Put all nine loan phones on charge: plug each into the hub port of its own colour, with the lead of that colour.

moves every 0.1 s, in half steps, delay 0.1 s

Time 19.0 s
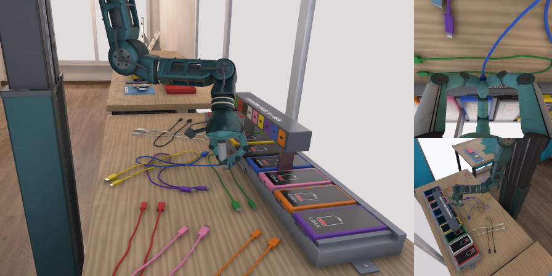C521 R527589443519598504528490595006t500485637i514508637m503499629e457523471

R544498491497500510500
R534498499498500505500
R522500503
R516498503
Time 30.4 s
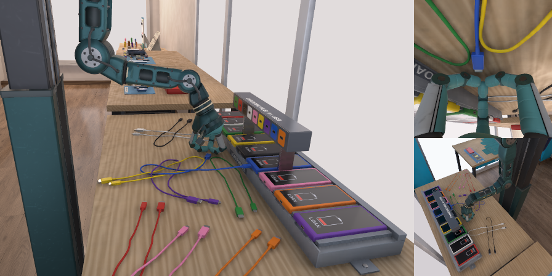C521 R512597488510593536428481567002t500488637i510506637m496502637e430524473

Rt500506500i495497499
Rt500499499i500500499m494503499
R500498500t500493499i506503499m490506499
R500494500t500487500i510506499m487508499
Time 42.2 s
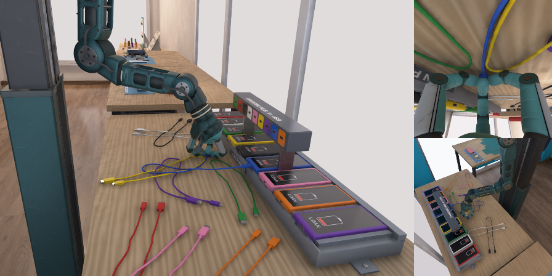C521 R511597480511590542427478565014t500484637i516509636m510494625e429524475

R498508501489500504500
hold
Rt500514491m501499499
R498504501
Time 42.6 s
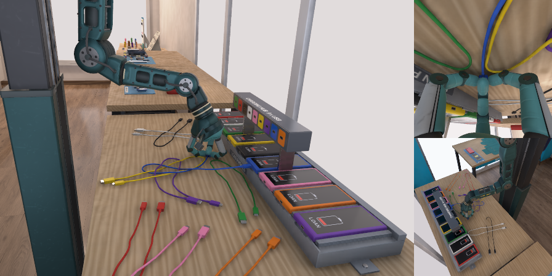C521 R511598480510593537428481567014t500484637i516509636m510494626e429524475

R498500501
R498492501
R500484500
R500476500t500514490i481489487
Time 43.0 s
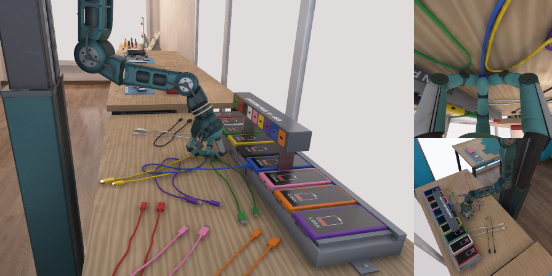C521 R511597480509593537428481567014t500485637i516510637m511494626e429524475

R500474500
R500478500
R500486500
hold
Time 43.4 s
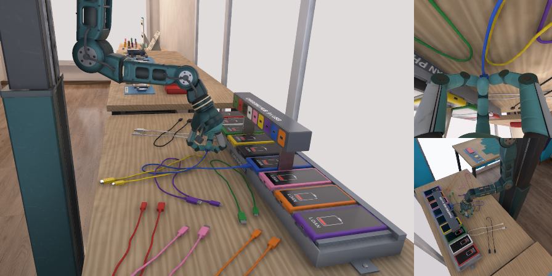C521 R511592480510593537428481567014t500486637i517510639m511494626e428524475

hold
hold
R499500509498512501500t500511492i482490487m499501502
R500502519498524501500t500510493i484491488m498501503
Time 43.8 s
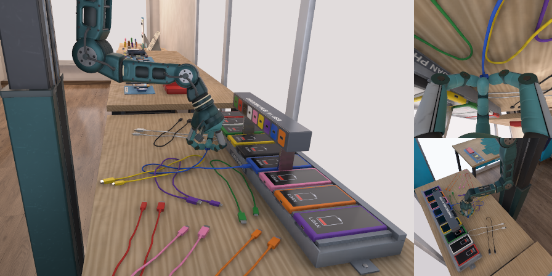C521 R511592481510593536430481569014t500486637i517510639m511494626e428524475

R499504528500536500500t500509493i485491489m497502503
R498506530500542500500t500509494i486492490m497502503
R499518522499532498500t500508494
R501530510500518500500i487492491
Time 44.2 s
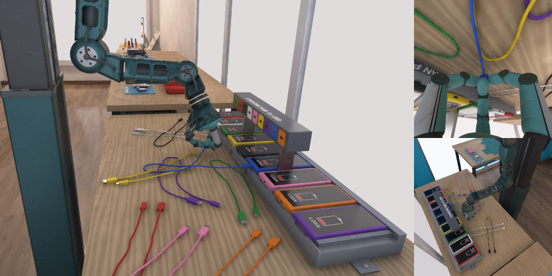C521 R511593486519593532449482584013t500486637i517510638m509495628e427523472

R501532504m498501502
R501522502t500508495
R498512501i488493492m498501503
R498506501500500500500m498501502
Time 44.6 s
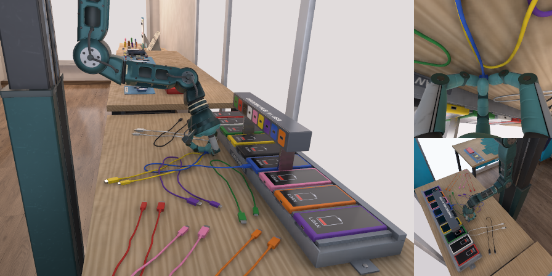C521 R511598487520593531452481586012t500485638i517510638m508495629e429524472

R498504501
R498502501
R498500501
R498498501
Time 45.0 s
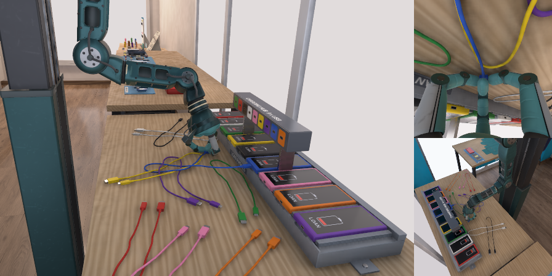C521 R511598487520593531452482586012t500485638i517510638m507496629e428524472

hold
hold
hold
R500476500t500509493i487492491
R499452498t500511492i484491489m502499498
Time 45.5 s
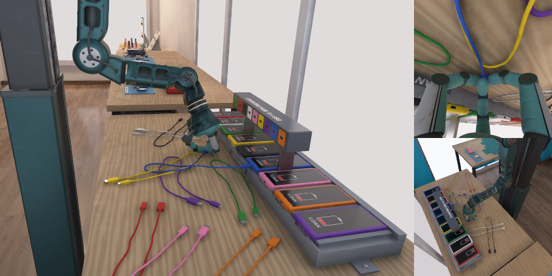C521 R511597487520593531452481586012t500485638i517510638m507496629e428524471

R500428489500506500500t500512491i484490488
R498416475500514500500m502499498
R496412457500522500500
R493414443500530500500
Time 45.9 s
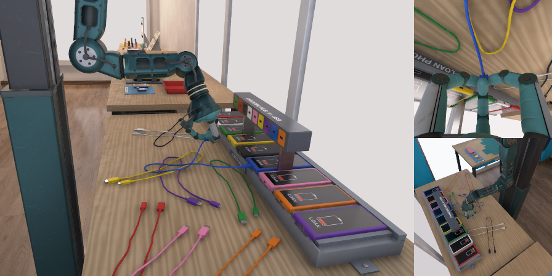C521 R511581483522593530457482589013t500486638i517510638m509495628e425523472

R496416434500536500500
R503420429500536500500
R517434420500538500500
R529450414500538500500
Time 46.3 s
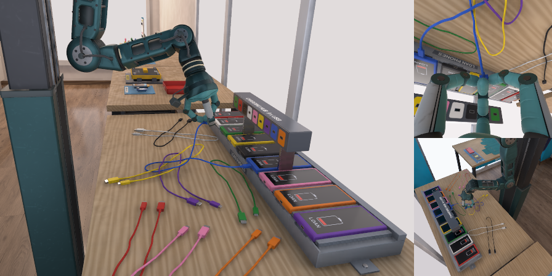C521 R510564469529593524481481596013t500486637i517510638m509495627e427524475

R542466407498538501500
R547474405498538501500
R550478406498538501500
R551480408497538499500
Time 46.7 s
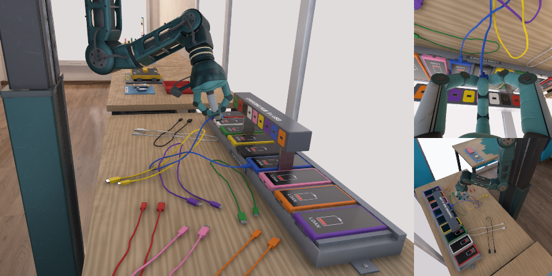C521 R519557449535593515508481598013t500486637i517510638m509495627e443525473

R553488414497536499500
R555498428497530499500
R553516458498520501500
R549530487
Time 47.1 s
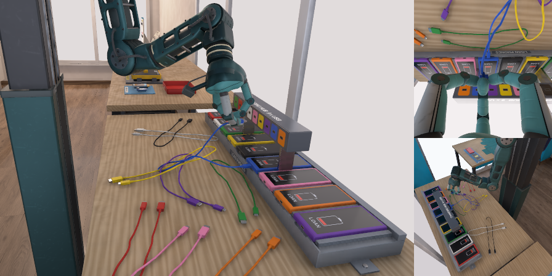C521 R530556432538592506530482594013t500486637i517510638m509495627e458523468

R540528505
R533516510499500498500
R520506508
hold
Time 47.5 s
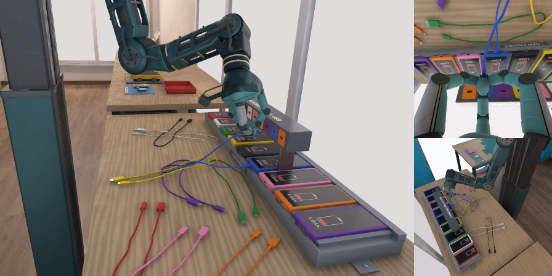C521 R538561433538592505532482593013t500486637i517510638m509495627e462522467

R500500500
hold
hold
hold
R511502502504502505500t500513490i482489487m501499499
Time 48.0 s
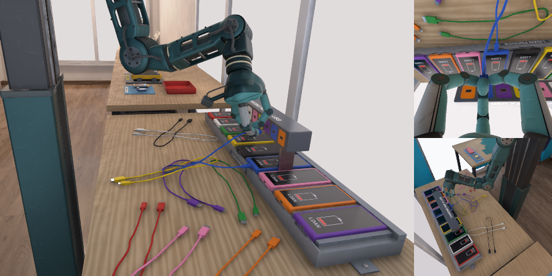C521 R539561433538592505532482593013t500486637i517510638m509495627e462522467

R524504502509502507500i482489487
R531502504508502506500
R527500503504502505500i482489486
R523500505
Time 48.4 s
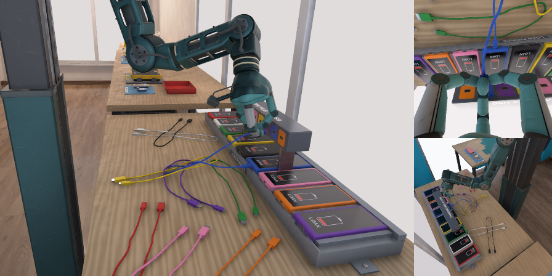C521 R543561434535593508534479592014t500486637i517510639m510494627e469520465

R517498505500500500500
R508500504
hold
hold
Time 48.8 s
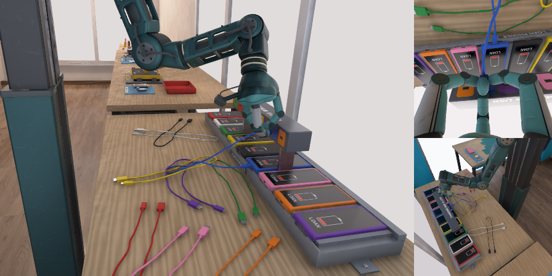C521 R545561434534594508535479591014t500486637i517510639m510494627e471519465

hold
Rt500517485i475485478m506496493
R505498502t500521482i471483472m510494488
R507498502i471483471
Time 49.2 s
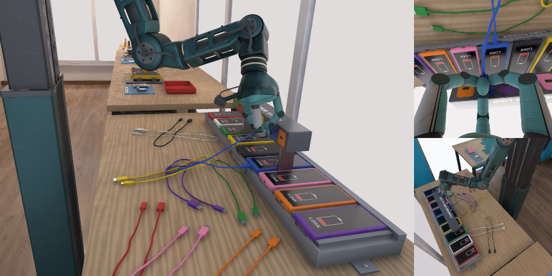C521 R545561434534594508535479591016t500486637i517510639m513493624e471519465

Rt500521482m505497496
R511498502m500500502
R517498505
R521498505
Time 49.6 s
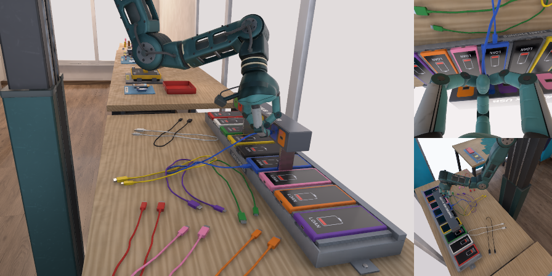C521 R546561434533594508535479591020t500486637i517510639m519489618e472519465

R523498507
R528498507
R526500508
hold
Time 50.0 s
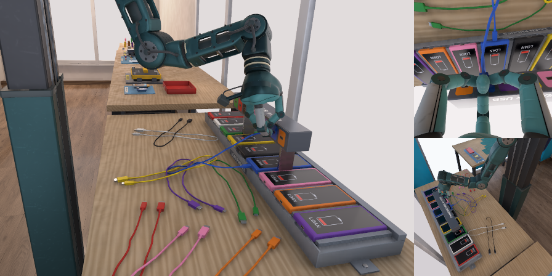C521 R548561435533594509535479591020t500486637i517510639m518489619e474518464

hold
R507500502t500521481i470482470m498501504
R503500501
R501500502
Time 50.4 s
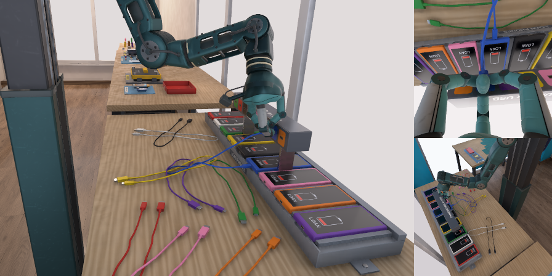C521 R548561435534594509535479591021t500486637i517510639m519489618e473518465

hold
hold
R510500503t500512491i483490487m499501501
R518500504t500499500i499500500m500500499
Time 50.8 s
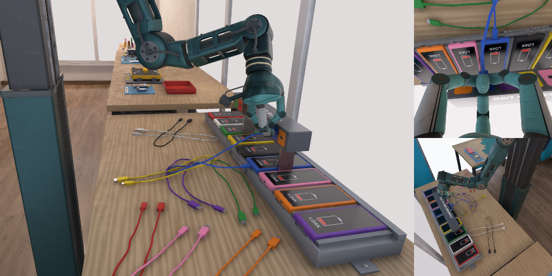C521 R548561435534594509535479591021t500486637i517510639m519489619e473518465

R521500505i501500500m499501500
R521500505t500498500i502501500m497501502
R514504504t500497500i502501500m495503505
Rt500497500i503502500m492505508
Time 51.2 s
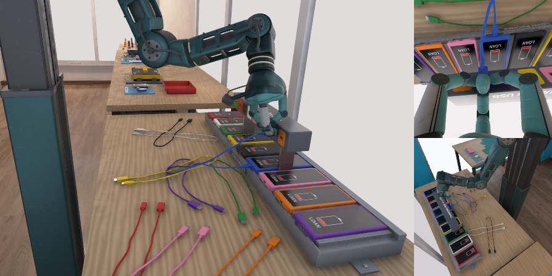C521 R550561435534594508535479591024t500485637i518510639m522487613e475517464

Rt500493499i507504499m474515519
Ri508504498m457525525
Rt500497499i503502498m453527525
Ri499499499m449529523
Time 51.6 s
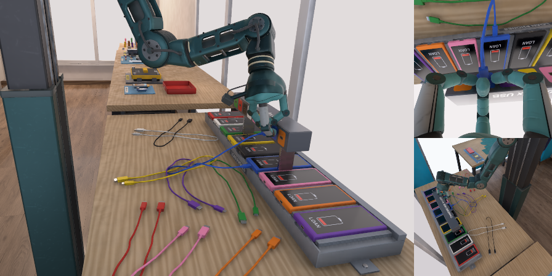C521 R549560435535593508535479591024t500478636i524514637m510494616e475517464

Rt500501500i496497499m460523515
R508510504502498493500i495497500m466520516
R503504501504498482500i495497500m466519519
R498504501503498473500i497498500m467519519
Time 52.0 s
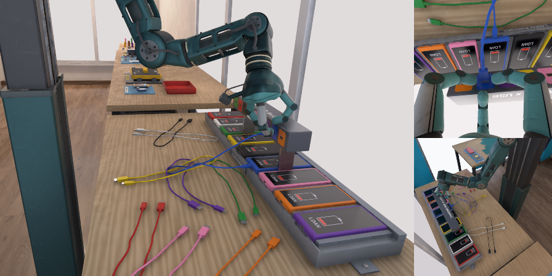C521 R547560435538592509534477591024t500479636i521512637m487508624e470519465

R496506501503496467500m468518517
R480516498504494463500m485508508
R473514497504492456500m499501504
R471512497505492454500m519489498
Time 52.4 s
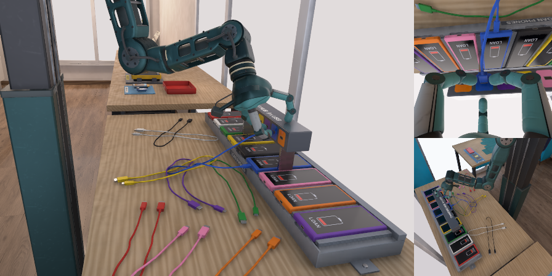C521 R547561435560579514523467592047t500479636i518511636m455526643e453524469

R477514500506492458500m525486494
R489514500503494467500m523486492
R494520502502498480500m522488491
R496520501502500493500m522487490
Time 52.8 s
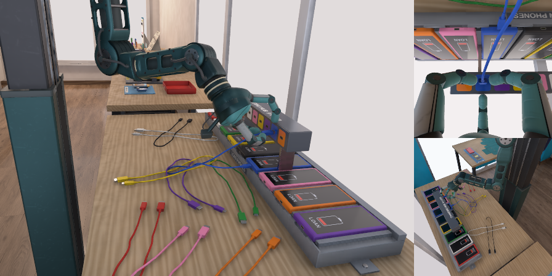C521 R544561435579558519508460591037t500479636i518511636m467519642e443525473

Rm524486488
Rm526485487
hold
Rm501500500
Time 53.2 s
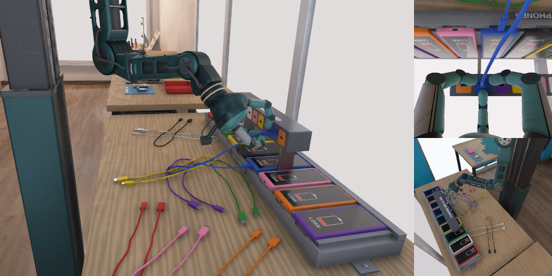C521 R543564435580557519507459591020t500479636i518511636m488507632e442525474

Rm492504505
Rm491505506
hold
Rm497502502
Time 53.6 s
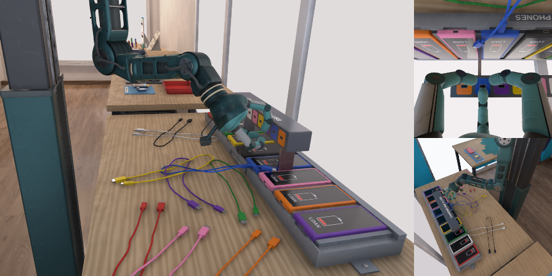C521 R543564435580557519507459591024t500479636i518511636m484509635e442525474

hold
hold
hold
hold
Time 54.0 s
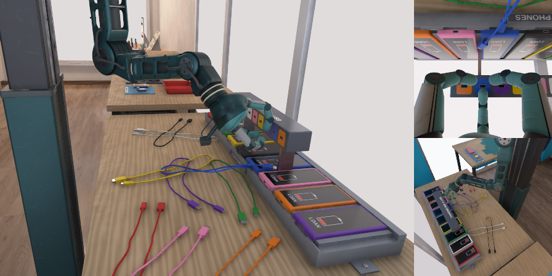C521 R543564435580557519507459591025t500479636i518511636m482510636e442525474

Rt500500507i491495502m509495502
Rm509495501
Ri492495502m515492488
Rt500499503i498499504m515492487
Rt500499502i501501505m514492486
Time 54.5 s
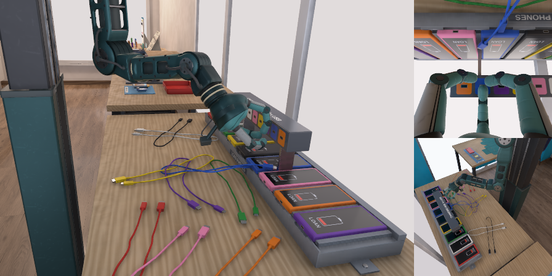C521 R543564435580557519507459591009t500479644i510506640m496502629e442525474

Ri503502506m512493485
Rt500499502i504502506m511494485
Rt500499502i504503506m510494484
Ri505503506m508495487
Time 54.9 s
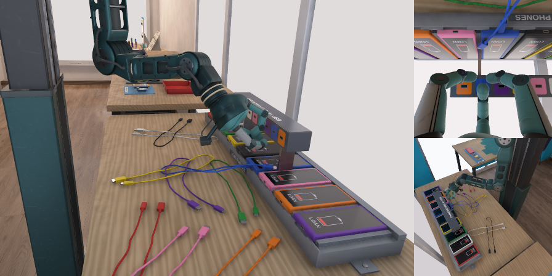C521 R543564435580557519507459591017t500477646i515509647m509495613e442525474

Rt500499501i505503505m508495488
Rm507496490
hold
Rt500501498
